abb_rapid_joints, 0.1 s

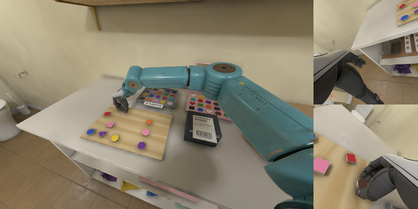R joints 112 22 -98 80 77 -52 34, 667 -44 24, 1 1 -100, 86 51 2, 26, tips 15 26 124, 24 67 125, 6 68 125. L joints 54 112 -30 141 81 -54 48, 418 363 84, 0 0 -100, -100 0 0, 96, tips 15 12 123, 21 -106 124, 4 -106 125. Torso joints 157. Base. Head -24 38. Camera 217 -35 380, 72 -32 -62, -41 -91 0
T_ROB_R: MoveAbsJ [112.0,22.3,-98.4,79.8,76.6,-51.7,34.0], vmax, fine, tool0;
T_ROB_R: g_MoveTo 26.0;
T_ROB_R: Set_thumb [15.1,26.2,124.2];
T_ROB_R: Set_index [24.0,66.8,125.1];
T_ROB_R: Set_middle [6.2,67.6,125.4];
T_ROB_L: MoveAbsJ [53.7,112.2,-30.5,141.3,81.4,-54.3,47.9], vmax, fine, tool0;
T_ROB_L: g_MoveTo 96.0;
T_ROB_L: Set_thumb [15.1,11.9,123.1];
T_ROB_L: Set_index [21.2,-105.6,124.3];
T_ROB_L: Set_middle [4.1,-106.2,125.3];
Set_torso [156.9];
Set_base [0.0,0.0,0.0];
Set_head [-24.1,38.1];

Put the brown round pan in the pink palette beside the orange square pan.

T_ROB_R: MoveAbsJ [112.8,22.7,-97.8,80.2,77.3,-52.8,33.6], vmax, fine, tool0;
T_ROB_R: g_MoveTo 11.1;
T_ROB_R: Set_thumb [15.2,31.1,123.1];
T_ROB_R: Set_index [23.8,65.1,124.8];
T_ROB_R: Set_middle [5.8,63.7,124.4];
Set_base [0.0,0.1,0.0];
Set_head [-23.9,38.0];
